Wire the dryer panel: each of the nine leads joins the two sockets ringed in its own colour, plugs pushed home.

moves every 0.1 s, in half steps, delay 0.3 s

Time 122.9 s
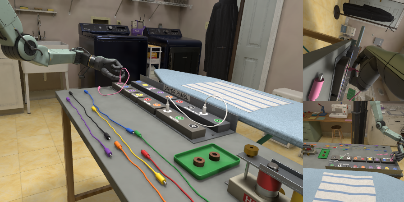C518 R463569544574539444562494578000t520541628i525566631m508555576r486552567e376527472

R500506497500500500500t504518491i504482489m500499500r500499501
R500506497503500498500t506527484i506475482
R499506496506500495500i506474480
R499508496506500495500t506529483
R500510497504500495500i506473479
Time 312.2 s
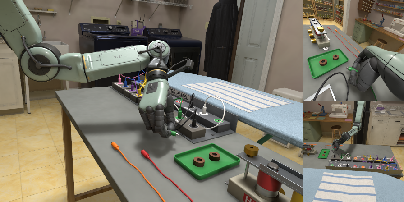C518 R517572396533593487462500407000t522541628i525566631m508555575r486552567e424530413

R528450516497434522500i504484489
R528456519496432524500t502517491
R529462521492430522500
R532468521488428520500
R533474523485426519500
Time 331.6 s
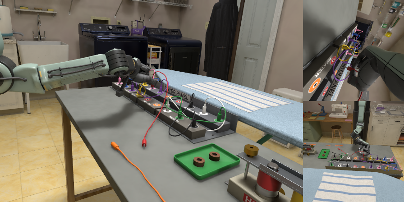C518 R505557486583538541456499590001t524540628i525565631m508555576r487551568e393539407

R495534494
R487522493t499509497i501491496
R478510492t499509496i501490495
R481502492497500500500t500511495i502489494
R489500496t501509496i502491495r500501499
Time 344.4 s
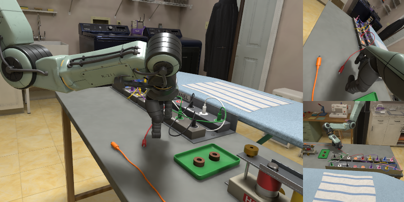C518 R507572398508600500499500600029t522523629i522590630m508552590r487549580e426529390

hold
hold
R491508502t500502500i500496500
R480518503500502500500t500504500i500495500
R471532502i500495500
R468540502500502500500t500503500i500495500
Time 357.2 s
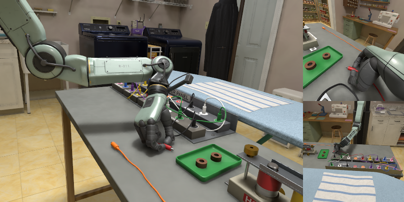C518 R514584394534590474439500420000t523541627i525566629m508554576r487552568e427528414

R504430525507456512500t502509496i497492495m500500499
R507424535506446518500t502511495i500489494
R510428543504438522500t503513493i500488492
R513434546503434523500t503515492i502486491
R514442550500432526500
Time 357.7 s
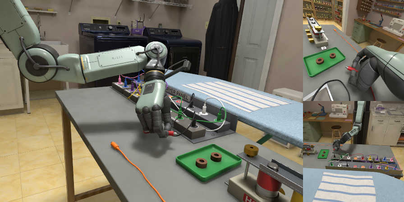C518 R514572398533593486461500408000t522541628i527566630m508554576r487552567e421531413

R515450552495430526500t503517492i504484490m500500501
R516458553492428526500
R516464556490424526500t502515493i503485491
R515470562484420525500t503517492i504483490
R517474565480418523500
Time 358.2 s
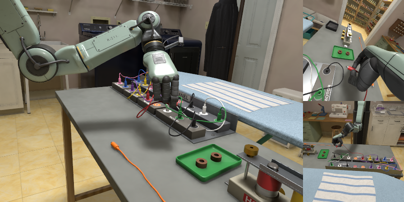C518 R517555411513599502523499403000t523541628i525566630m508554575r487552567e421531415

R516482566476416521500
R515486569474414515500
R514492570472412509500
R515496569469412506500
R514502570470412500500
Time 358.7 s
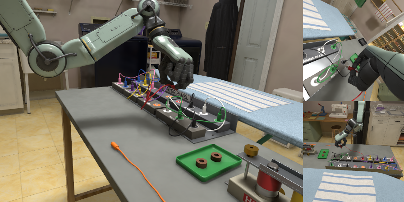C518 R521547428492599486584499446000t523541628i525565631m508554576r487552567e425528420

R513506569471414495500
R511508567471416489500
R510512565476418486500
R509516561479422483500
R507520555482428481500
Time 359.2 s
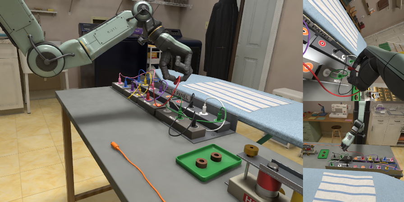C518 R526546446513589457596499527000t523541628i525565631m508554576r487552567e421529423

R508522549487434480500
R507524545490440480500
R506528544492444481500
R506532541495448481500
R507538535498452484500
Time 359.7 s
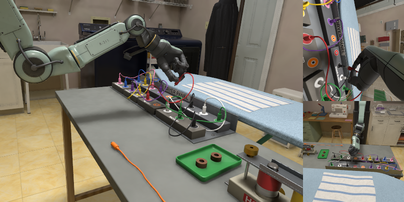C518 R531550464559573466551499586000t523541628i525565631m508554576r487552567e412534418

R504542532499456486500
R504544525500466487500
R503546518503476490500
R502540509501486494500
R500528503500494497500t503516492i504484490
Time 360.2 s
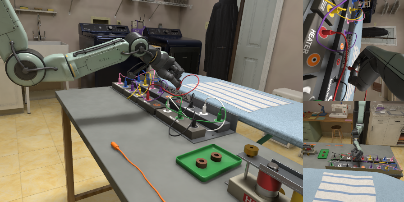C518 R533557475578562492511499599000t523541628i525565631m508554576r487552567e411535415

R498516501t502512495i502488493m500500499
Rt500509496i502491495
hold
hold
hold
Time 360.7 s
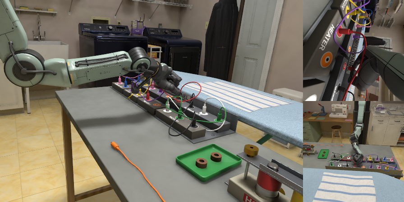C518 R534566478582557503498498600000t523541628i525565631m508554576r487552567e411535414

hold
hold
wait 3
R502502503499498488500
R505502509499498476500
R503504513501500472500t501510496i501490494m500500501r500500501
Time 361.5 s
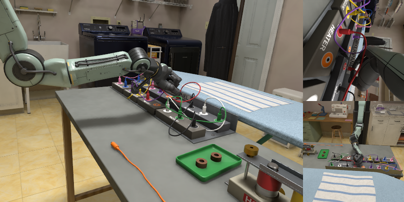C518 R534566478582558503498498600000t522541628i525566631m508554575r487552567e411535414

R501504512499500473500
R502504509498500478500t501512495i502488493
R502504506501500484500t501509496i502491495
R501508502500500490500
R499512498
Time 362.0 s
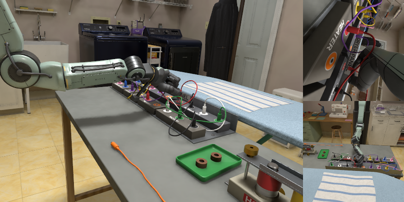C518 R535566481591541503497499600000t522541629i525566631m508554576r487552567e407536414

R499510498500500500500
R500510500
R498510501
R496510501t502510496i502490494
Rt502512495i502488493
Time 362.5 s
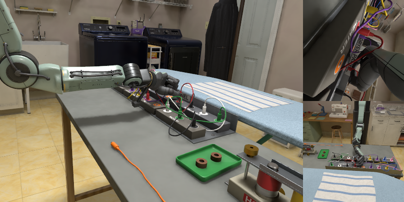C518 R535568481594534503497499600000t522541629i525566631m508554576r487552568e406536414

Rt502513494i502486492
Rt503515493i503485491
Rt503517492i503483490
R499508498t504518491i503481488
hold
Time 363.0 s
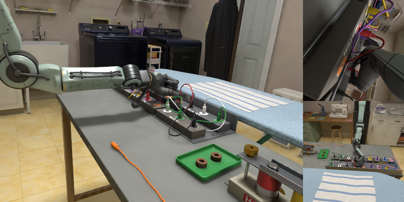C518 R535568481594534503497499600000t521542629i525566632m508554576r487552568e406536414

hold
hold
hold
R499504498504500499500
R498504497510500497500t505526485i506475482
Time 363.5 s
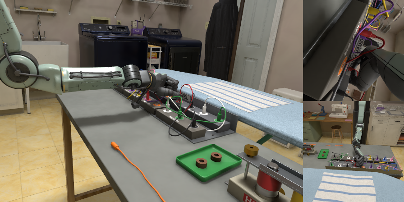C518 R535569481594534503497499600000t521542629i525566632m508554576r487552568e406536414

R498506497510500497500t506529482i507473479
R499510498508500497500t506529481i507472478
R499514498t506529481
R498520501
R498526501
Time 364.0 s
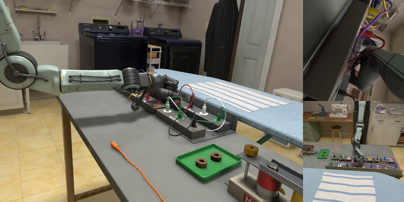C518 R535569481595532505497494600000t521542629i525566632m508554576r487552568e405536413

R498530501500500503500
R498532501
R497532500
hold
R499530498
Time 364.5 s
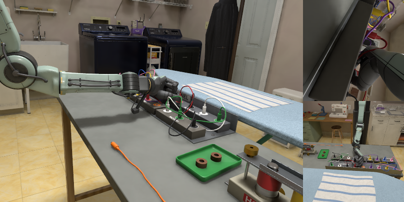C518 R535570481595531505498492600000t520543629i524566632m508554576r487552568e406536413

hold
hold
R499514498
R499502498
R499498498t508529482i507470477
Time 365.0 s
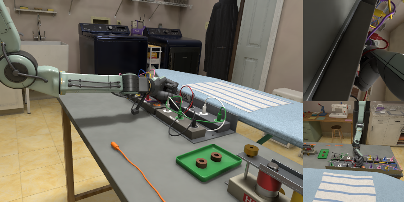C518 R535571481595531505498491600000t518543628i524566632m508554576r487552568e406536414

R499494498
hold
R502494499
R500494500t508529481i507470476
hold
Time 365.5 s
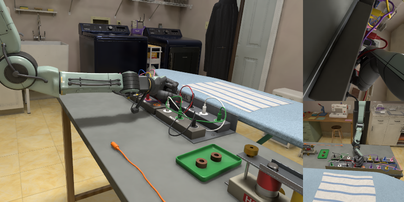C518 R535571481595532505498492600000t519543629i525566633m508554576r487552568e405537413

R500496500
R500500500t505520488i504481484m500499503r500499502
R500504500t503499497i500503495m500500507r500497507
R500506500t503485500i498519498m500499512r500499508
Rt503481500i497522498m500498509r500499507
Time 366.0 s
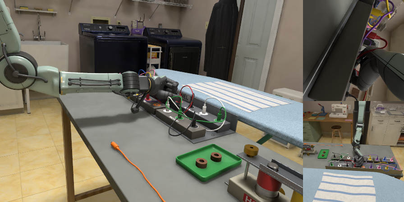C518 R535570481595532505498492600000t520543629i525566633m508554577r487552568e405537413

Rt501482503i497519501r500499506
R496500501t500493500i499507500m500500503
R490496500i500501501
R479492499i500499500
R464484495i500499500
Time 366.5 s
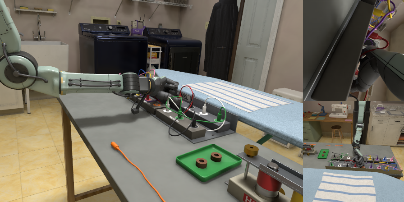C518 R535571481595532505498492600027t523524629i522588630m508551588r487549578e406536413

R453478491500502503500
R454478483499504508500
R460480475500508513500
R467486467499510518500
R470492452501514527500
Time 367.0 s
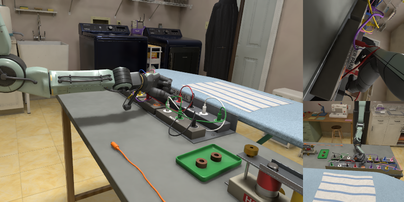C518 R526567479594534504498492600026t522525629i522588630m508552590r487549580e398538410

R474498437502518532500
R473502422502522539500
R469502405507528548500
R467506389510534555500
R465506383514534557500
